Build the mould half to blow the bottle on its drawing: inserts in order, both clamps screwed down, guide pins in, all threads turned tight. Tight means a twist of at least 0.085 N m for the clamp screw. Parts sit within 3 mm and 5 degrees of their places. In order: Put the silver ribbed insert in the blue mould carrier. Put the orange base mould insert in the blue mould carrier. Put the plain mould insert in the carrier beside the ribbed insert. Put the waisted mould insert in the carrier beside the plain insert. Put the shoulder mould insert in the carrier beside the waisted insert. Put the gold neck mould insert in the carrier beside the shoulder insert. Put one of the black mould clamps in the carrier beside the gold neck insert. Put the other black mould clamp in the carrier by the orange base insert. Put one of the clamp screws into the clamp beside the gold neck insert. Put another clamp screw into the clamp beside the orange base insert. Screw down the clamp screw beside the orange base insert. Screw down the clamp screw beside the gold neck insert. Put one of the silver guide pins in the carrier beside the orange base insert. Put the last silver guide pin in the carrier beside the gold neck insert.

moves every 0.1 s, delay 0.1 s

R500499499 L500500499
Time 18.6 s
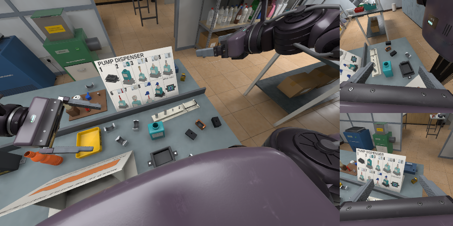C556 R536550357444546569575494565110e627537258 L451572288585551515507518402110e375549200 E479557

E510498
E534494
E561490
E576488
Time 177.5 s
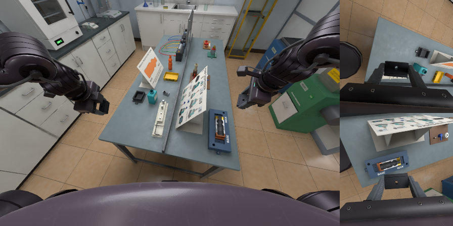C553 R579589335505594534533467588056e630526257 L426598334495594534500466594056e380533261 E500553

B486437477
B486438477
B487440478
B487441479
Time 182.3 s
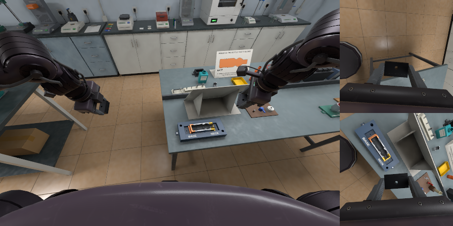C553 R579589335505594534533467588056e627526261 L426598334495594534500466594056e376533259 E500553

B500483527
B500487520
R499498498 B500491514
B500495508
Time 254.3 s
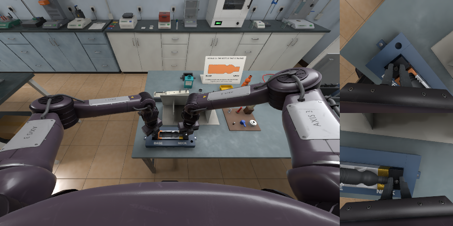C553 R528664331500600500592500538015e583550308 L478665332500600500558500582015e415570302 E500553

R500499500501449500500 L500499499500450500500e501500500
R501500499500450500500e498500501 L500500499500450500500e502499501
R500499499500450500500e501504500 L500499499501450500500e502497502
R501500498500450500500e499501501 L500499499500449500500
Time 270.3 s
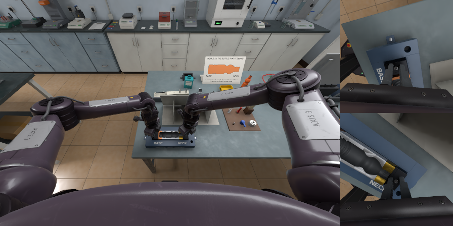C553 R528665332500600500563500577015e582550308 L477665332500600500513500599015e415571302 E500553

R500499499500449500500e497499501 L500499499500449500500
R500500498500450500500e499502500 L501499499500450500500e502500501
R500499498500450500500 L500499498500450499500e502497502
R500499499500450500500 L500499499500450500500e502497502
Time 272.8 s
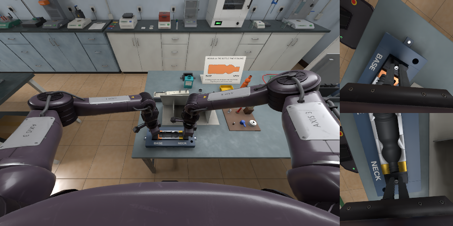C553 R528665331500600500526500597008e584553308 L478665332500600500471500596009e416564305 E500553

R500499500501550500500 L499499500501550500500e506487505
R500499500500551500500 L499499500500550501500
R500499500500550500500 L499499500501550501500
R500499500500550500500 L499499500501551500500e508486505
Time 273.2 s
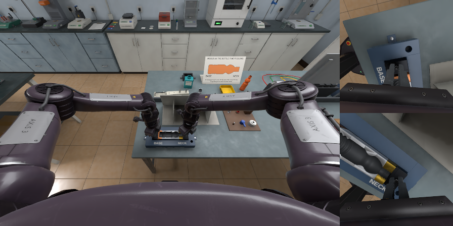C553 R528665332500600500586500551008e587560306 L478665332500600500547500588009e418559306 E500553

R500499500501550500500 L499499500501550500500
R500499500501550500500 L499499501501549501500
R500499500500551500500 L500499501501550501500
R500499500500550500500 L500499501501550500500e511484505
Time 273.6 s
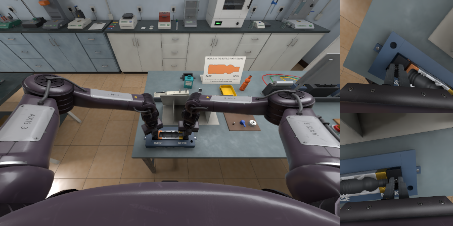C553 R528665332500600500597500475008e589566304 L477665332500600500595500530009e421553308 E500553

R500499500500550500500 L500499501500551500500
R500499500500550500500e500508498 L500499501501551500500
R500499500501550500500 L500499501501550500500e504497501
R500499500501550500500e499504499 L500499501501550500500e501503500
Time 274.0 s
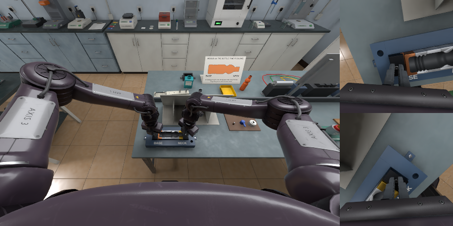C553 R528665332500600500552500415009e590570302 L477664332500600500589500454008e424547309 E500553

R500499499500550500500e497500501 L500499500500550500500e502500502
R500499499500551500500e497501501 L500499500501550500500e502501502
R499499499500549500500e499499501 L500499500501549500500e502500500
R499499499500540500500 L499499499500540500500e501503500
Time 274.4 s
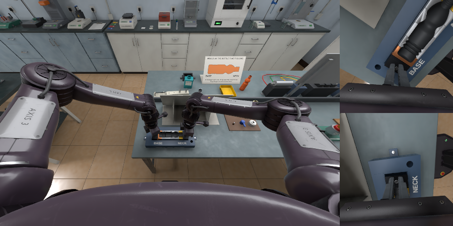C553 R528665332500600500478500402009e590570302 L477665332500600500533500405009e424547309 E500553

R499499500500531500500 L499499499500531501500
R499499500500527500500e498497502 L499499500501527500500e502500501
R499499500501526500500 L500499500501526500500e498503500
R499499500501525500500 L500499500500526500500
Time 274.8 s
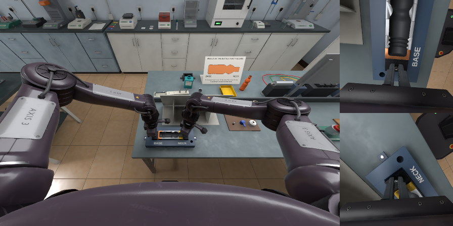C553 R528665332500600500438500421009e590570302 L477665332500600501489501401008e424548309 E500553

R500499500500525500500 L500499500500525500500
R500499500500526500500e499500501 L500499500501525500500e500503500
R500499500501526500500e498493504 L500500500501526500500
R500499500501526500500 L500500500500526500500
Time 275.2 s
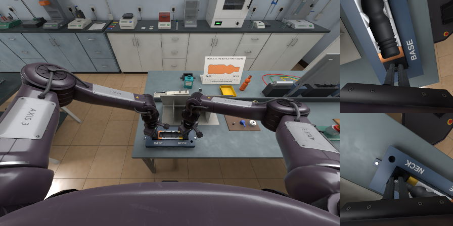C553 R528665332500600500413500451009e590570303 L478665332500600500451500413008e424547309 E500553

R500499499500526500500 L500500500500526501500
R500499499500526500500 L500500500501526500500
R500499499500524500500 L500499500501524500500
R500499499500514500500 L500499500500515500500
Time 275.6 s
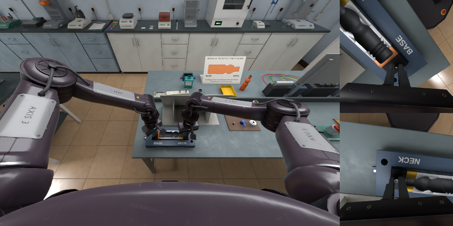C553 R528665332500600500401500489009e590572302 L477665332500600500422500437009e427544310 E500553

hold
R500499499500501500500
hold
hold
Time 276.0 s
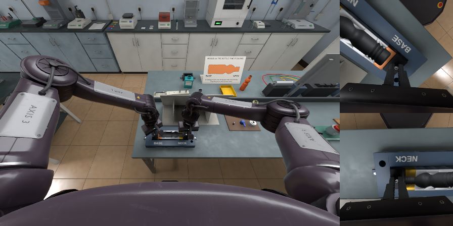C553 R528665332500600500400500493008e590572301 L477665332500600500419500441009e427544310 E500553

R500499499500499500510 L501499500501500500510
hold
hold
hold
L500500498
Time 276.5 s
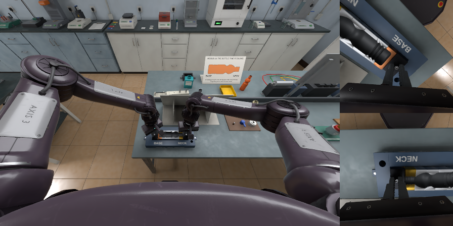C553 R528665332500600500400500493015e590572301 L477665332500600501419500441019e428544310 E500553

R500500498
R500499498 L499499498
R500496498 L499497499
R500492499e500494502 L500493499
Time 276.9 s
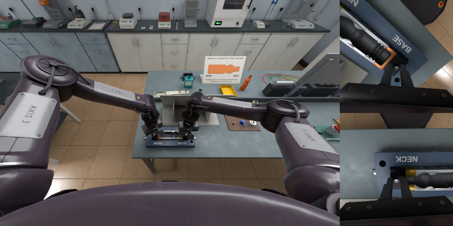C553 R528665332500600500400500492018e590572301 L477665332500600501419500441019e427543310 E500553

R502486500501499500500e502485504 L499488498500499500500
R506478500501498500500e506476504 L495482499501497500500
R513468500502495500500e513466501 L489473500502492500500
R519460500504491499500e518460497 L483466499503488500500
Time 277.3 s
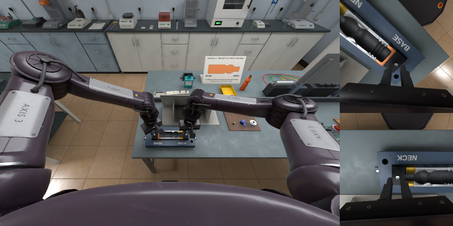C553 R530657332500600501401500490018e594561302 L476658332500600502421501438019e423538307 E500553

R525455500505489498500e521457492 L476461500504483500500
R529452500505487498500 L471458501506479499500
R531451501505486498500e524455480 L468456501507477499500
R532452501506486497500e522451476 L466456500506476499500
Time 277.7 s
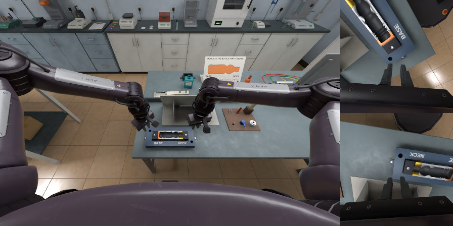C553 R542637333501600509404504472018e605543295 L465641333499600510442508419019e407528298 E500553

R533452501506486497500e522462471 L465457501506475498500
R534453501506485496500e522471468 L465458502507475497500
R535454501506485496500e521476465 L465459502507475496500
R535454502506485495500e520479463 L464460502507474496500
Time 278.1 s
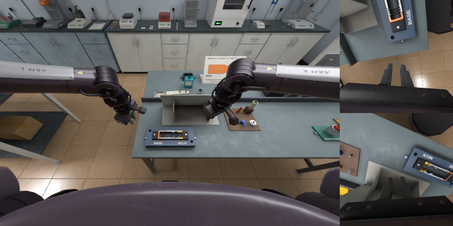C553 R557616334502598520413512451018e616528280 L449621334498598520477519404019e391523282 E500553

R536455502506485495500e518487463 L462461501508474495500
R536457501506485494500 L462463501508474494500
R532463501505487494500 L467469501507477495500
R527471501504489495500e509499477 L474477501505482496500
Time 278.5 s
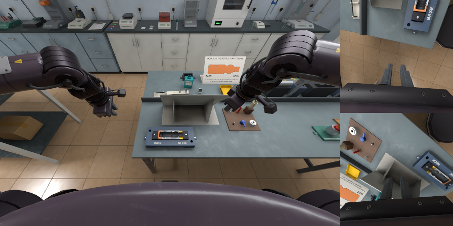C553 R572596335504595530428523434018e625526264 L433604335497595530518530406019e380526265 E500553

R519481501503492497500e505498484 L483485501503489498500
R510489501502496498500e502499493 L491492501502494499500
R505496500 L497497500
hold
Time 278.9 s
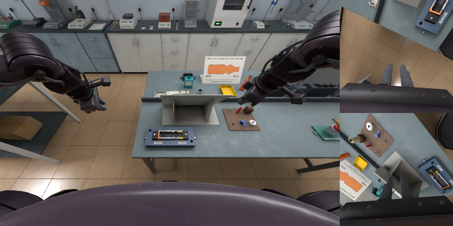C553 R579589336504594534436529428018e626526259 L426599336496594534534533412019e377529261 E500553

L500499499
hold
hold
hold
B500503500
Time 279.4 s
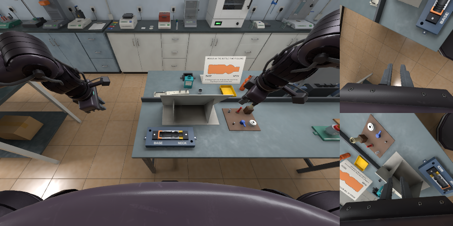C553 R580589335505594534436529429018e626526259 L426599336495594534533534412019e377528261 E500553

B499511500
B497522500
B495533500
B494543500
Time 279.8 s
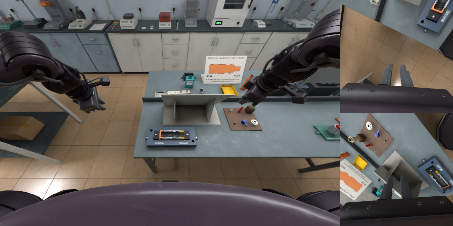C553 R579589335504594534436528429018e622526258 L425598335495594534533534412019e372529259 E500553

R494497498 B494550500
B493554501
B493556501
B493555500
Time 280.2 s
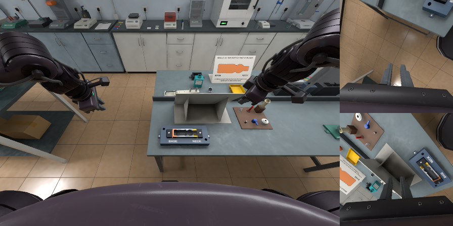C553 R579588336505594534436529429018e624526259 L426599336496594534533533412019e375528260 E500553

B493552500
B493547500
B495540500
B496531501
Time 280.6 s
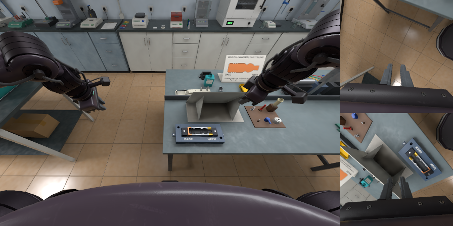C553 R580588336505594534436529429018e625526259 L426599336496594534533533412019e376528260 E500553

B498520501
B499508500
B500502496
B500504491
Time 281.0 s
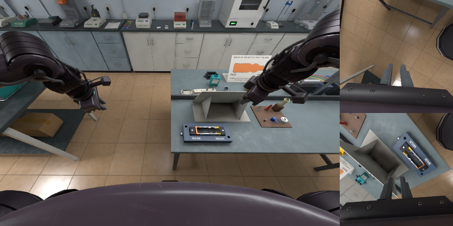C553 R580588336505594534436529429018e628526258 L427599336496594534533533412019e380528262 E500553

B500509484
B500514478
B500519472
B501523466
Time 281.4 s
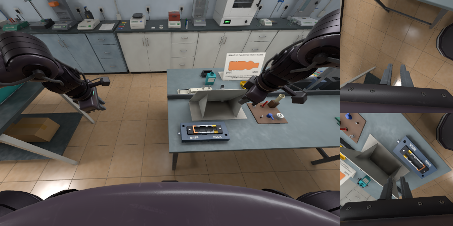C553 R579589336504594534436529429018e624526258 L426598335495594534533534412019e375529262 E500553

B501526459
B501529453
L501499499 B502532448
B502536443
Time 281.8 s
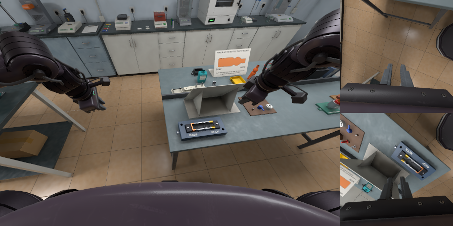C553 R579589336504594534436529429018e625526256 L426599336495594534533533412019e376528263 E500553

B502538439
B502541435
B503544430
B503546427
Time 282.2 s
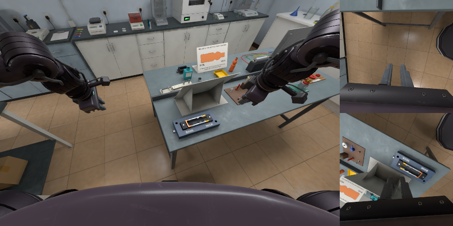C553 R579589336504594534436529429018e625526256 L426598336495594534533534412019e376528264 E500553

B503547425
B504549422
B504550420
B504550419
